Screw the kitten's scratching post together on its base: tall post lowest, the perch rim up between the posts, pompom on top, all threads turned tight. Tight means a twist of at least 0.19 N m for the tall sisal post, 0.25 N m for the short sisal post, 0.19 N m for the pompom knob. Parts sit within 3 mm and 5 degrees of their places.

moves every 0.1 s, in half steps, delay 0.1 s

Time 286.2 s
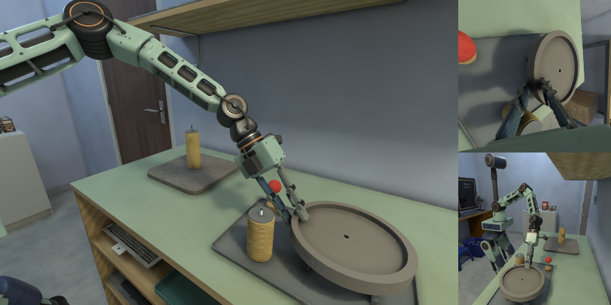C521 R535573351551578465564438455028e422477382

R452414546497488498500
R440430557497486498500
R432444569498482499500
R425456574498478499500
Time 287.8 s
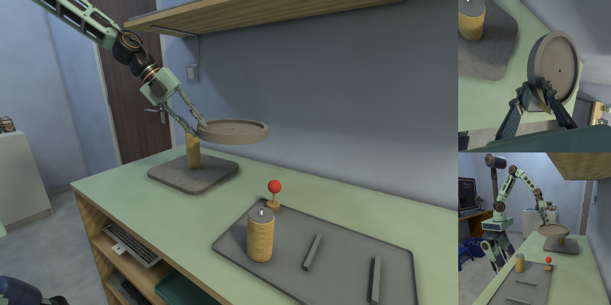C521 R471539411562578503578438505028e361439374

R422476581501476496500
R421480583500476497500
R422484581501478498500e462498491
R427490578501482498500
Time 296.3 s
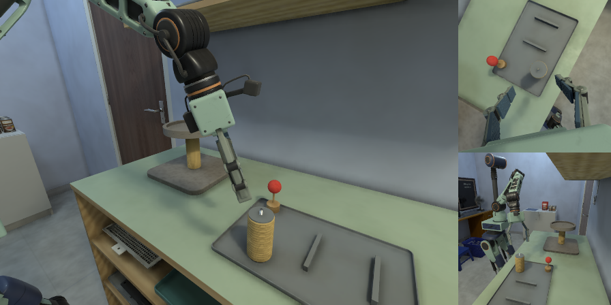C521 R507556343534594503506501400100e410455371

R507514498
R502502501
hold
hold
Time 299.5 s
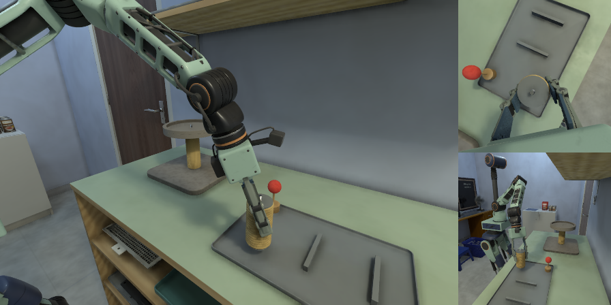C521 R515570346535594503508501400056e417461373

R459420589499478502500
R454432601499474502500
R451442606500472500500
R450444610500468500500
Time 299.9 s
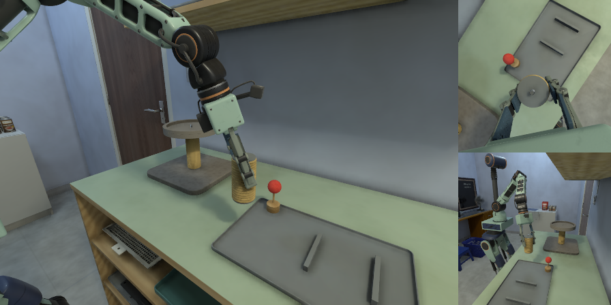C521 R506553365534594508523500403056e401452376

R449446608502468501500e443472509
R451446609502470501500
R450446610500470500500
R449446608500470500500
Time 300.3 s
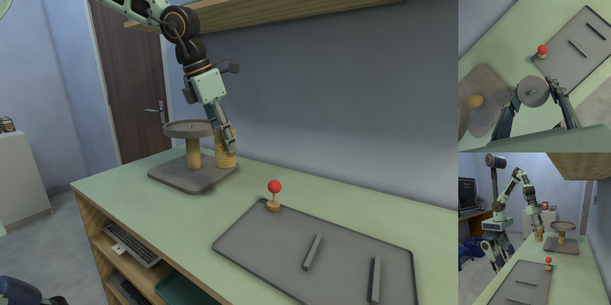C521 R495542388532594516545500411056e389446377

R449448608502470501500
R451452609502470501500
R449454612500470500500e471498511
R447460614500470500500e475504516
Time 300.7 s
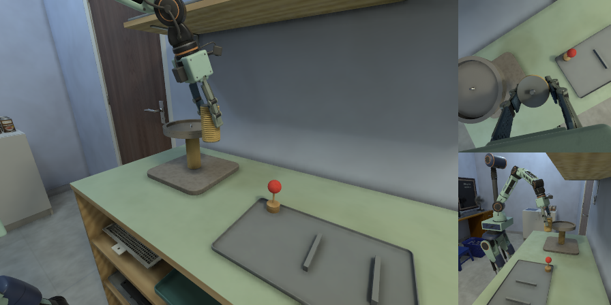C521 R484531412527594522564500423056e381444377

R449468612500474500500e481506518
R452478604502480501500e484510521
R454486598502486501500
R464496576
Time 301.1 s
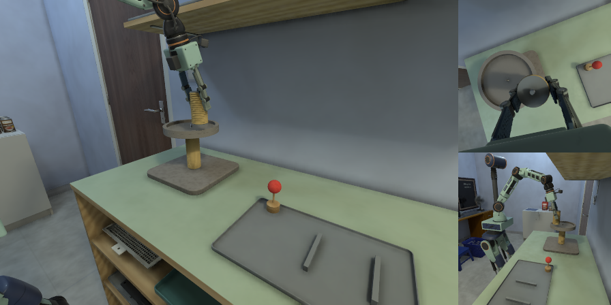C521 R473525435523594526576500435056e377446382

R475500552501496498500
R489502524503498500500
R498500506
hold
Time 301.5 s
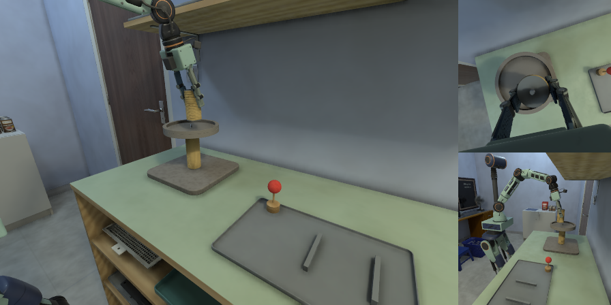C521 R468525445522594527578500437056e376447384

hold
R495498509
R490498520
R484500533
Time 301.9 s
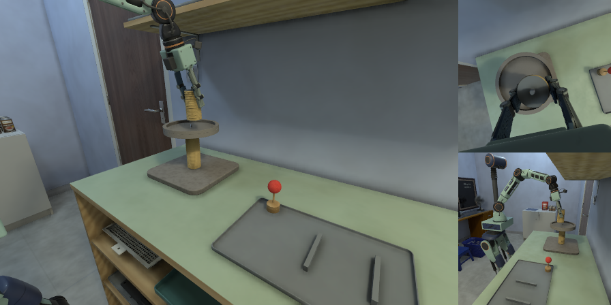C521 R468525446522594528578500437056e376448385

R481504541499500502500
R482510537
R485516529
R492516517
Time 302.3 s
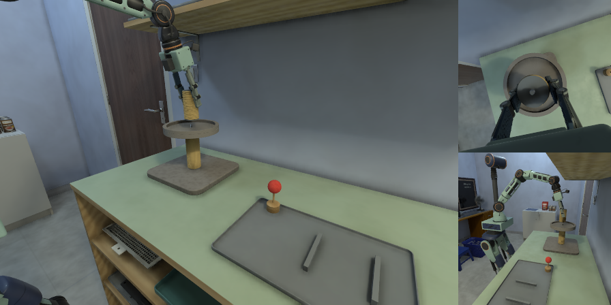C521 R464527454521594527578500437056e375450389

R496516505
hold
R501502498
hold
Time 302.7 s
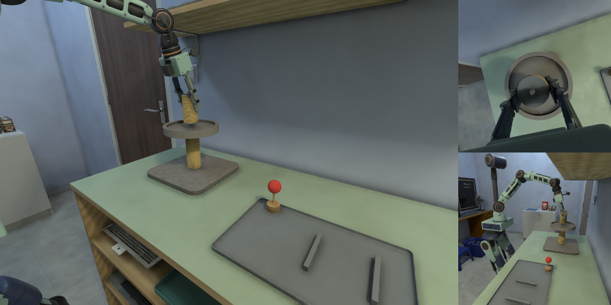C521 R463529455521594527578501437056e375451389

hold
hold
R500500500
R500502500
R500506500
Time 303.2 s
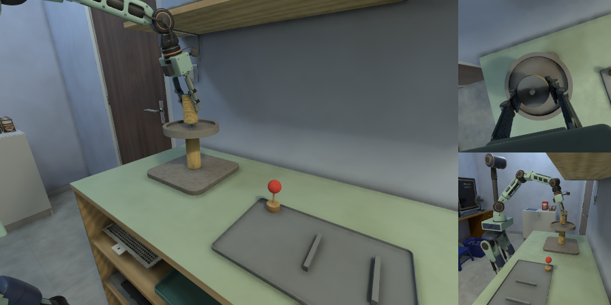C521 R463530455522594527578500437056e375451390

R498510499
R498512499
R498510499
R500510500
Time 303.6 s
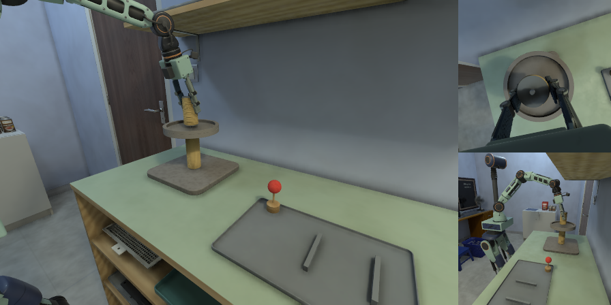C521 R463532455521594527578500437056e375451390

R500510500
hold
R500498500
hold
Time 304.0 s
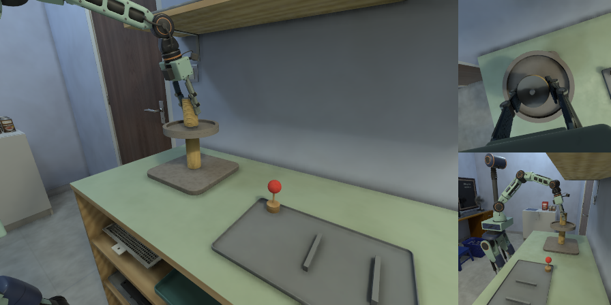C521 R463533455522594527578500437056e375451390

hold
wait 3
R501498498500528500500
R501498498500562500500
R502498497498590499500
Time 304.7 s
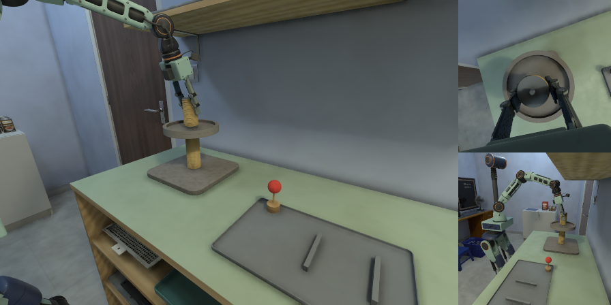C521 R463533455525594524568501426056e372453393

R502498497498600499500e461560566
R501498498498570499500
R501500498500530497513
R501500498500510497500
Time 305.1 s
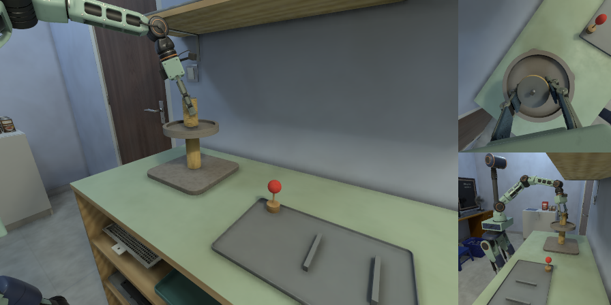C521 R463533455533594507518501402056e367462402

R501500498498498499500
R501502498499458502500
R500504500496414505500
R497506500494392508500e555460449
